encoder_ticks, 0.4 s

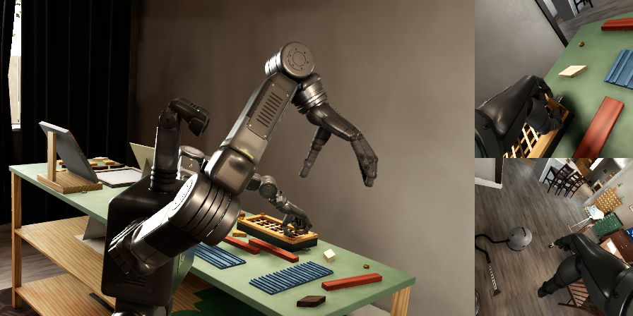R joints 136 44 -69 79 -91 115 -144, 421 -273 1362, 0 0 -100, 100 0 0, 96, tips 15 -12 123, 21 106 124, 4 106 125, -13 107 122, -28 104 102. L joints 67 109 -80 95 88 -32 13, 351 660 920, 10 3 -99, -93 -36 -10, 14, tips 17 -26 106, 17 -68 107, 7 -43 74, -10 -40 66, -22 -39 59. Torso joints 264. Base. Camera 370 -1277 1572, -13 97 -19, 99 15 7
3595,2545,1262,2953,1018,3356,415,96,15,-12,123,21,106,124,4,106,125,-13,107,122,-28,104,102,2809,3288,1139,3132,3053,1689,2195,14,17,-26,106,17,-68,107,7,-43,74,-10,-40,66,-22,-39,59,264,0,0,2048

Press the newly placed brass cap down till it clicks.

3595,2545,1262,2952,1018,3356,414,96,15,-12,123,21,106,124,4,106,125,-13,107,122,-28,104,102,2804,3279,1113,3127,3024,1754,2222,15,17,-25,106,17,-68,107,7,-44,74,-10,-40,65,-21,-39,59,264,0,0,2048
